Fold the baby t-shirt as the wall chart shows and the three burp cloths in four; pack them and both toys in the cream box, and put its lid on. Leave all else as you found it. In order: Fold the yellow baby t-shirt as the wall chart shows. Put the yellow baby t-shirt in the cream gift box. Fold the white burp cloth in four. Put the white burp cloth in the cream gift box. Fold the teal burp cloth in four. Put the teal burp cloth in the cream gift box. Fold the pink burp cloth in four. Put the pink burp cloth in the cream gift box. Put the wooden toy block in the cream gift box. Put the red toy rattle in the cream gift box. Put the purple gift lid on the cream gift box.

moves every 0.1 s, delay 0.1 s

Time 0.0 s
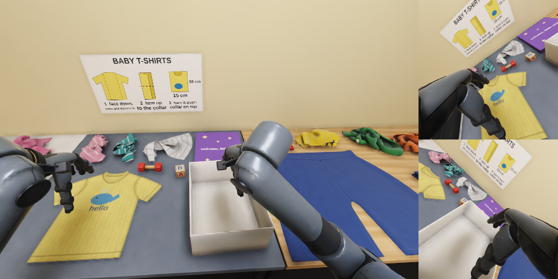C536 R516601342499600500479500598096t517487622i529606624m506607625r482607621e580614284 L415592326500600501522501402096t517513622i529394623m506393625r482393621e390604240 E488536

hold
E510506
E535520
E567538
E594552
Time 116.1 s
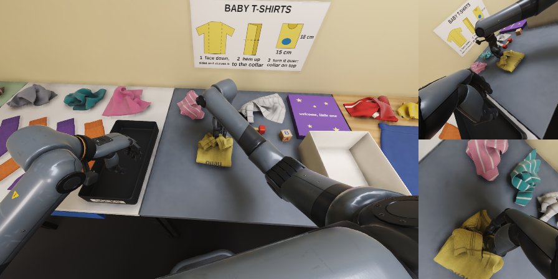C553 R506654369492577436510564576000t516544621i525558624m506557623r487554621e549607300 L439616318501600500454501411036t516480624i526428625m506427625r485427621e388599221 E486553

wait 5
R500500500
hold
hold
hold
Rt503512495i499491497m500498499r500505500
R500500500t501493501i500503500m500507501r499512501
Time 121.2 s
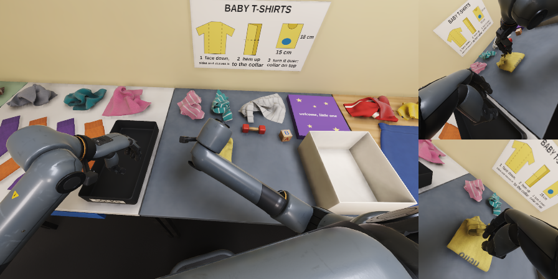C553 R502638349500600500514500599005t517536623i524558624m506558624r486559621e567620273 L439616318501600500454501411036t516480624i526428625m506427625r485427621e388599221 E486553

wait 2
R498502501500499500500
R497505502500498500500
R495509503501496500500
R493512504501495500500
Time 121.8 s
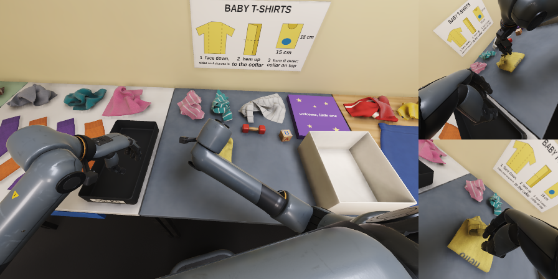C553 R501639349500600500512500599006t516535624i524558624m506558624r486559621e567620273 L439616318501600500454501411036t516480624i526428625m506427625r485427621e388599221 E486553

R493516504501494500500
R493518504501493500500
R493519504501493500500
R494518504501493500500
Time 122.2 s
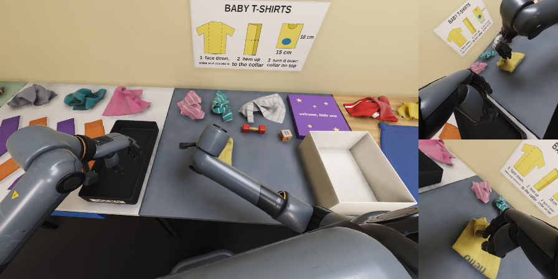C553 R498646351500600501503499600006t516535624i524558624m506558624r486559621e568619273 L439616318501600500454501411036t516480624i526428625m506427625r485427621e388599221 E486553

R496519502501494500500e507498501
R497519501501496500500
R499518501501498500500
R499516501
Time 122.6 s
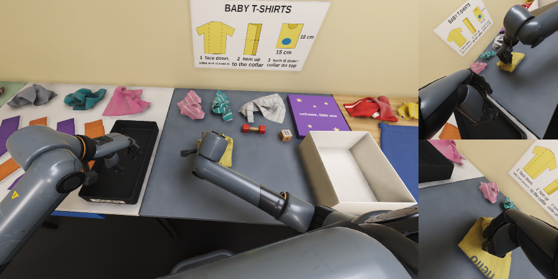C553 R496654352501600503495497600006t516535624i524558624m506558624r486559621e570619273 L439616318501600500454501411036t516480624i526428625m506427625r485427621e388599221 E486553

R499512500
R499508500
R500504500
hold
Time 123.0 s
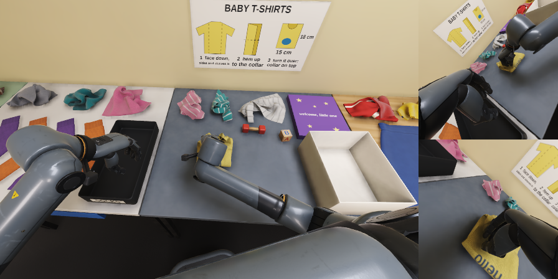C553 R496659353500600503494497600006t516536624i524558624m506558624r486559621e570619273 L439616318501600500454501411036t516480624i526428625m506427625r485427621e388599221 E486553

hold
hold
Rt501500500
Rm500501501
hold
hold
hold
Rt500499500
hold
Rm500501500
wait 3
R500501501t500496500i500504501m500504500r500502500
R500501502t500495500i500505501m500505500r500503500
R500501503t500493500i501507500m500507500r500504500
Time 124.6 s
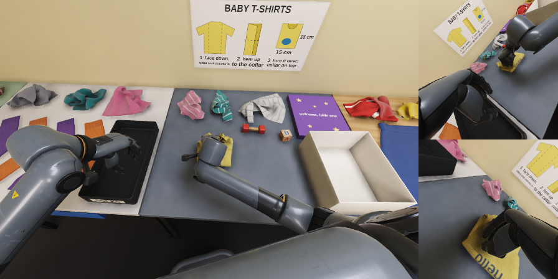C553 R496660353500600503494497600007t517535623i525558625m506559624r486559621e570619273 L439616318501600500454501411036t516480624i526428625m506427625r485427621e388599221 E486553

R500501503
R500501503t500491500i501509500m500507500r500505500
R500501504t501491501i501508501m500506501
R500500504501500500500t501490501i501509501m500508501r500505500
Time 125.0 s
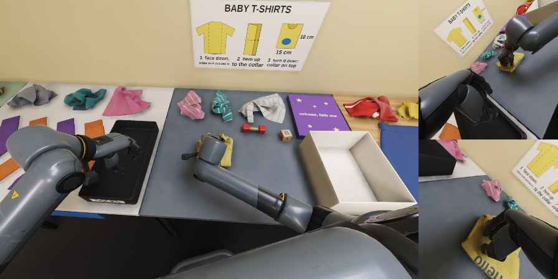C553 R496660354500600503494497600019t517530623i525565624m506565624r486564621e570619273 L439616318501600500454501411036t516480624i526428625m506427625r485427621e388599221 E486553

R500500503t500490500i501510500m500508500r500505500
R500501503t500490500i501509500m500507500r500505500
R500501503t500491500i501507500m500507500r500505500
R500501503t500492500i501506500m500506500r500504500
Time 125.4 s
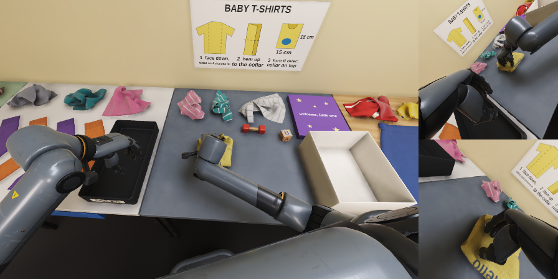C553 R495660355500600504494496600037t517521623i526575624m506574624r485570621e569619274 L439616318501600500454501411036t516480624i526428625m506427625r485427621e388599221 E486553

R500501503t500491500i501506500m500506500r500505500
R500500503
R500500503t500496500i500504499m500505500r500501500
R501501503t499501501i500498500m500499501r500503500
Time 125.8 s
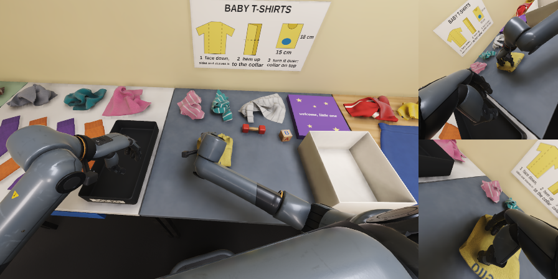C553 R495660357500600504494496600051t517513623i527581625m506580624r485575621e569619275 L439616318501600500454501411036t516480624i526428625m506427625r485427621e388599221 E486553

R500501503t500504500i500498500m500500501r500501500
R500500503501500500500t500503500r500502500
R500500503t500499500i500501500m500502500r500504500
R501500504t500495501i500503501m500504500r499507500
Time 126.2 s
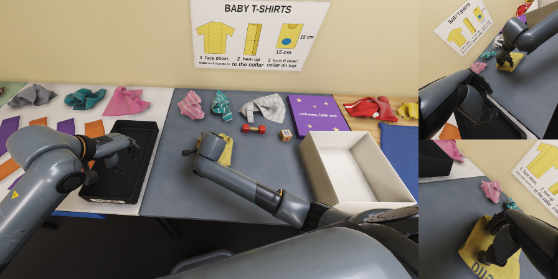C553 R495659358500600505494495600049t517515623i527581624m506580625r485577621e568619276 L439616318501600500454501411036t516480624i526428625m506427625r485427621e388599221 E486553

R500500504t500496500i500502500m500502500r500505500
R500501503t500493500i500504500m500506500r499506500
R500501503t500496500i500502500m500504500r500502500
R500500503t500492500i501506500m500509500r500505500
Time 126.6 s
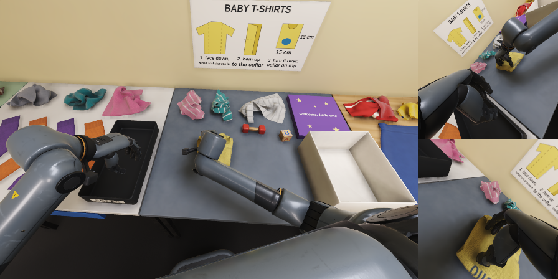C553 R495659359500600505494495600057t517510624i527583625m506583625r484584621e568618276 L439616318501600500454501411036t516480624i526428625m506427625r485427621e388599221 E486553

R500500503t499495500i500502500m500505500r500502500
R500500503t499491500i501506500m500509500r499506500
R500500503501500500500i500503500m500506500r500504500
R500500503t500491499i501506500m500508500r499506500
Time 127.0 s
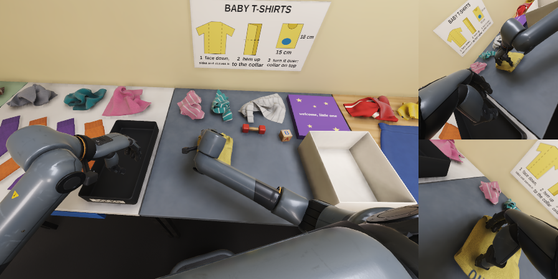C553 R495659360500600505494495600070t517503624i527588625m506591624r484588621e568618277 L439616318501600500454501411036t516480624i526428625m506427625r485427621e388599221 E486553

R500500503t500492499i501505500m500507500r500505500
R500500503t500492499i501506500r500505500
R500500503t500493499i501507500m500501500r500504500
R500500503t500494499i501507500r500504500
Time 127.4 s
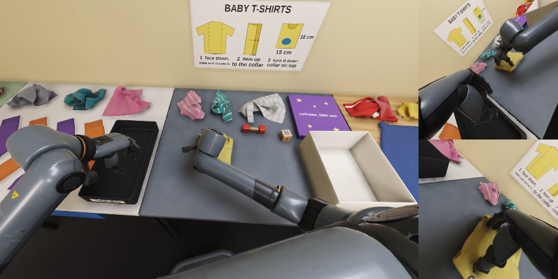C553 R495659362500600506494494600087t517494623i528594625m506600625r483595621e567618278 L439616318501600500454501411036t516480624i526428625m506427625r485427621e388599221 E486553

R499500502t500494499i500505500m500502500r500505500
R499500502m500502500
R500500503501500501500i500502500m500503500r500504500
R500500503t501497499i500502499m500503500r500504500
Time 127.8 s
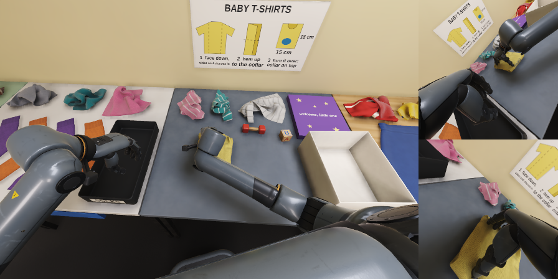C553 R495659363500600506494494600096t516487622i529602625m506601625r483601621e567618278 L439616318501600500454501411036t516480624i526428625m506427625r485427621e388599221 E486553

R500500503t501500500i500501500m500502500r500502500
R500499503t501498499i500505498m500504500r500504500
R500499504
R500498506t500499499
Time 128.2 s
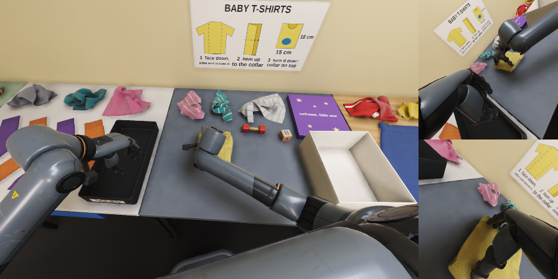C553 R495659364500600506494494600096t517485621i529603624m506605625r482605621e567618279 L439616318501600500454501411036t516480624i526428625m506427625r485427621e388599221 E486553

R499497508t500501500i500501500
R499497510t500504502
R500497511
R500495512
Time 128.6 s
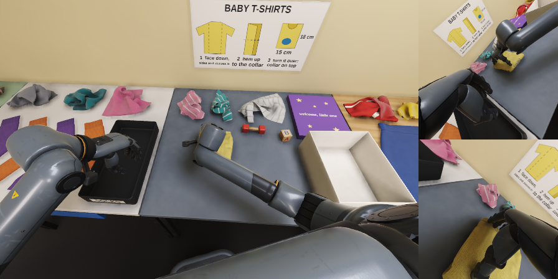C553 R495658367500600506494494600096t517485620i529607623m506607625r482607621e566617281 L439616318501600500454501411036t516480624i526428625m506427625r485427621e388599221 E486553

R499494512
R499492510
R499489509
R500484505
